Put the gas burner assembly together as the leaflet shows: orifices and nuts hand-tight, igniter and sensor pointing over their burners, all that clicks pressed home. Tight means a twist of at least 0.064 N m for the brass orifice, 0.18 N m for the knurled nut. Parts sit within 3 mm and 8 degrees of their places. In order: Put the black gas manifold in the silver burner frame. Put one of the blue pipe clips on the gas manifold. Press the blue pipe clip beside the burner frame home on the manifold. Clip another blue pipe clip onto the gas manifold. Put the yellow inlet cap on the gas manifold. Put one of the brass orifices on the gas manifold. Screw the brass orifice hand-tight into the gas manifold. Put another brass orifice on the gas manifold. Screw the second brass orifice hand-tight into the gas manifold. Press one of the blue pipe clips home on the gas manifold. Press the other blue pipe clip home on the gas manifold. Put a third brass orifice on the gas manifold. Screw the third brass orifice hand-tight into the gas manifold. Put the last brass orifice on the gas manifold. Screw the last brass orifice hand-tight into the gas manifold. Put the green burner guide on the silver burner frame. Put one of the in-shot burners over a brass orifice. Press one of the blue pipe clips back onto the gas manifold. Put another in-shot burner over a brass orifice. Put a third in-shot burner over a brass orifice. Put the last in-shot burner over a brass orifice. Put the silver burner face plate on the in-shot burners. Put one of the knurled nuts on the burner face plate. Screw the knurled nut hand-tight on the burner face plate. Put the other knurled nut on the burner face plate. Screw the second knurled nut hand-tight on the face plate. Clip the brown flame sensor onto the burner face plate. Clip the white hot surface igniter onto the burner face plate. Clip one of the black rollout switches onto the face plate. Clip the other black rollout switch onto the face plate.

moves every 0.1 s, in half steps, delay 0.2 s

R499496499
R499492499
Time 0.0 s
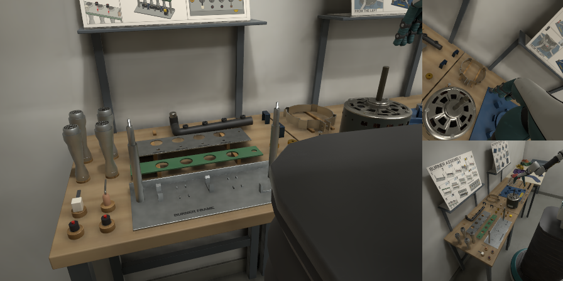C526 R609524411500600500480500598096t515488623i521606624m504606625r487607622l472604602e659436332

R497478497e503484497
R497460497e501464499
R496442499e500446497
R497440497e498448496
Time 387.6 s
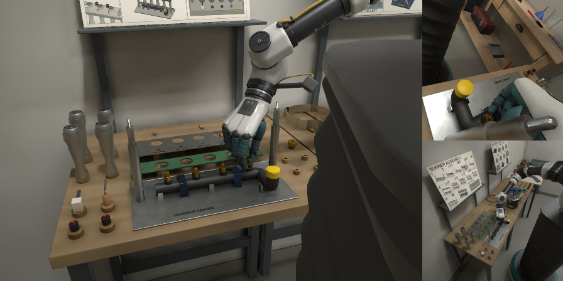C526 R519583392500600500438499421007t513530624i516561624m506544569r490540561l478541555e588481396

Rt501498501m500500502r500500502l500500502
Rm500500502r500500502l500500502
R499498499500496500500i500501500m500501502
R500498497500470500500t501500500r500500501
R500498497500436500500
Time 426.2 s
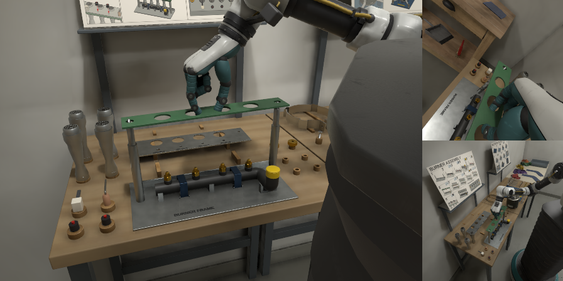C526 R497549387501600497404500473013t514527624i515565625m507545563r490543556l478541551e591518367

R499504499
R500504497
R500506497
R500504497
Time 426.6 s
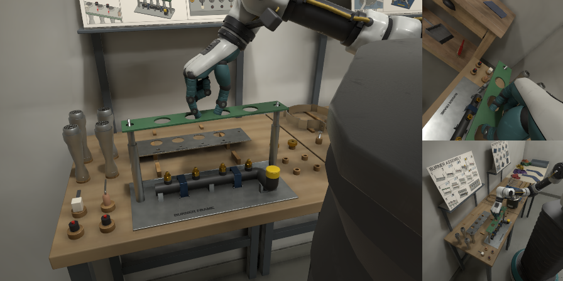C526 R497551387501600497404500473013t514527624i515565625m507545563r490543556l478541551e590519366

hold
hold
hold
R499508499
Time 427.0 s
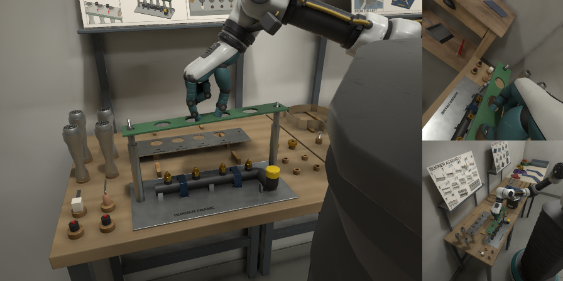C526 R497552387501600497404500473012t514527624i515565625m507545563r490543556l478541551e590520365

R500520497
R500522497
R500518497
R499516499
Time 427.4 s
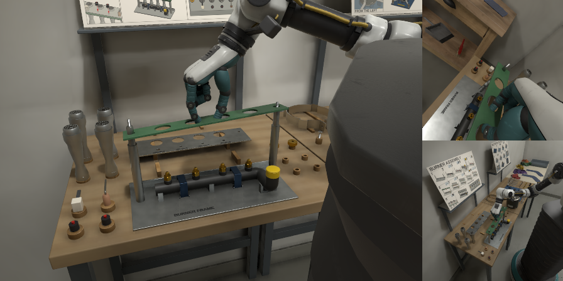C526 R497554387501600497404500473012t514528624i515565625m507545563r490543556l478541551e590520364

R499518499
R499512499
hold
hold
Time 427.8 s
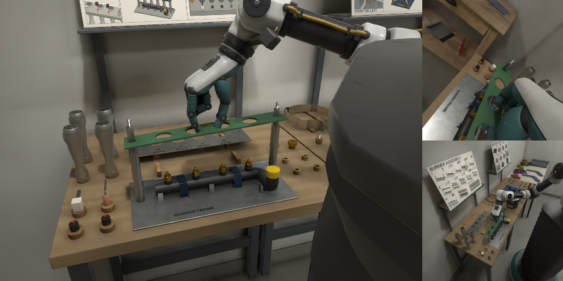C526 R497559387501600496404500473012t514528624i515566625m507545563r490543556l478541551e589522361

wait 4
R497496500
hold
hold
hold
